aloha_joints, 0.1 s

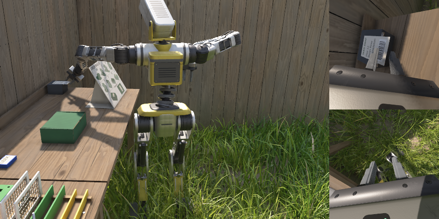R joints 117 61 -122 135 -87 75 -71, 310 -220 942, 0 0 -100, -63 -78 0, 40. L joints 86 52 -121 54 50 -37 18, 611 591 871, 53 55 -65, -14 -69 -71, 27. Torso joints 408. Base. Camera -1684 284 1483, 92 -16 -35, -17 -99 2
[1.500, 0.906, -2.111, 0.935, 0.869, -0.652, 0.311, 0.25, 2.037, 1.069, -2.137, 2.360, -1.523, 1.310, -1.244, 0.36, 0.408, 0.000, 0.000, 0.000]

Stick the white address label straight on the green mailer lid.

[1.489, 0.897, -2.106, 0.897, 0.895, -0.630, 0.278, 0.25, 2.037, 1.070, -2.137, 2.360, -1.523, 1.310, -1.244, 0.36, 0.408, 0.000, 0.000, 0.000]
